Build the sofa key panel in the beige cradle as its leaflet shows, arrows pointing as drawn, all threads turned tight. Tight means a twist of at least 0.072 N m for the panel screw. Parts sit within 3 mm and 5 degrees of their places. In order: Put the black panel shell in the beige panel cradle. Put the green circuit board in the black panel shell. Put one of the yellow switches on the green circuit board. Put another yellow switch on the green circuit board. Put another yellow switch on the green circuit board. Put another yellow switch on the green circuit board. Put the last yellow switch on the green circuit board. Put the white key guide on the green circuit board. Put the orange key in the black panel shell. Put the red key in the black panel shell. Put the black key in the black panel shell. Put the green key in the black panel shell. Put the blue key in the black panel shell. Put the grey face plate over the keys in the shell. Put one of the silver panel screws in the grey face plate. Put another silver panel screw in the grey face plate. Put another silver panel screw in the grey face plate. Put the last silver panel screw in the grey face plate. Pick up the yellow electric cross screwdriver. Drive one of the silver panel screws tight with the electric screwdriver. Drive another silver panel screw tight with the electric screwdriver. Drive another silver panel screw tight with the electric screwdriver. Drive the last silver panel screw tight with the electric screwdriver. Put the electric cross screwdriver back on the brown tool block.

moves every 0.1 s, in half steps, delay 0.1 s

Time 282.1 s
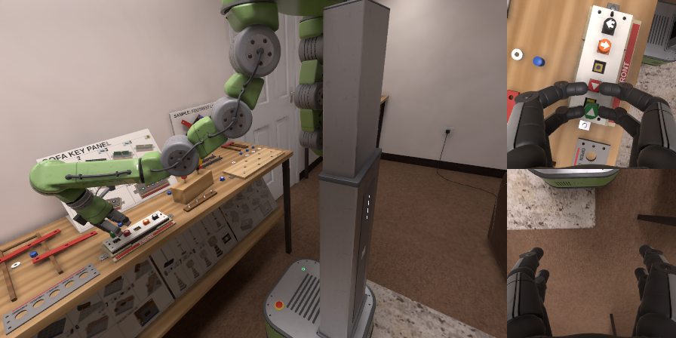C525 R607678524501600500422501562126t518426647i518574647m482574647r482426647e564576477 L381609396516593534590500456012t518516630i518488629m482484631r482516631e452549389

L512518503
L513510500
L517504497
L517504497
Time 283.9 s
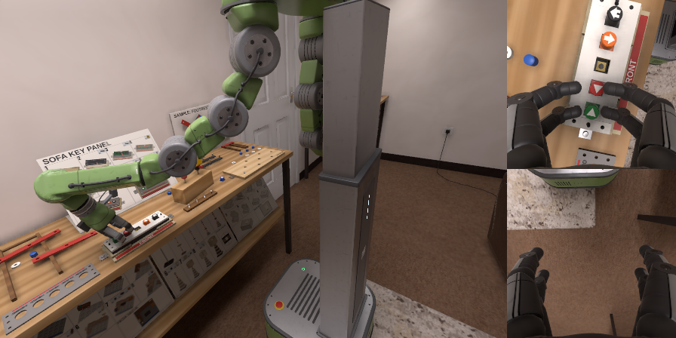C525 R607678524501600500422501562126t518426647i518574647m482574647r482426647e564576477 L380616397518592534589499455025t518521631i518480631m482480631r482520631e451550389

L515464500500502500500t500502500i500497500m500498500r500502500
L512460517500508500500t500506500i500493500m500493500r500507500
L516468541499518497500
L520478571498538499500m500495500r500505500
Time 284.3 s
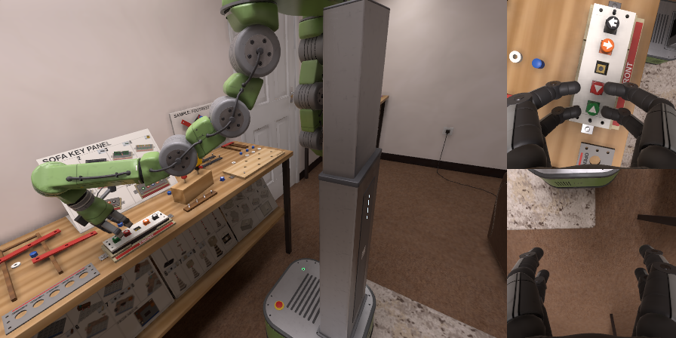C525 R607678524501600500422501562126t518426647i518574647m482574647r482426647e564576477 L380609400518593533587500451032t518524631i518476631m482476631r482524631e451548392

L517480596495556502500
L516484611490568507500e439440593
Re501502487 L522484614487572514500e451446601
L528482615488572521500e471462604
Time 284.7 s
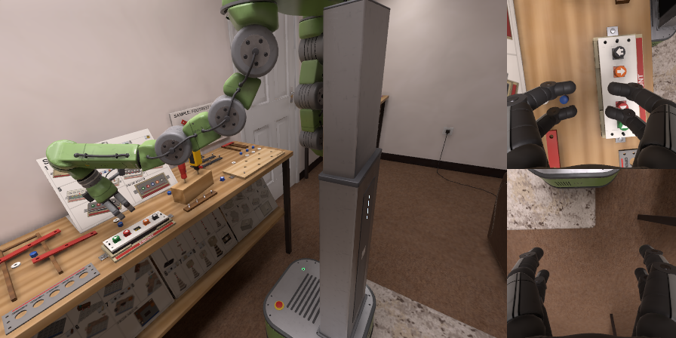C525 R607678524501600500422501562126t518426647i518574647m482574647r482426647e564576477 L378605418525595521565500424038t518527631i518473631m482473631r482527631e447544402

L535484609489572524500e485480599
L534476606491572529500
L540484603494572528500
L542486599499572526500
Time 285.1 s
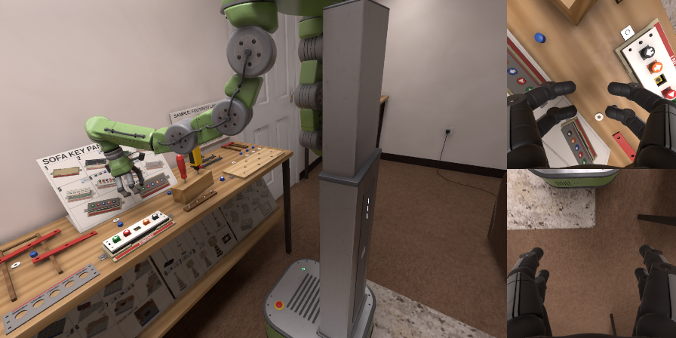C525 R608678525501600500422501562126t518426647i518574647m482574647r482426647e564576477 L378599446511599501511500401038t518527631i518473631m482473631r482527631e454545421

L544486595502572523500
L549488594505572518500
L556492592504572511500
L567498589503572504500
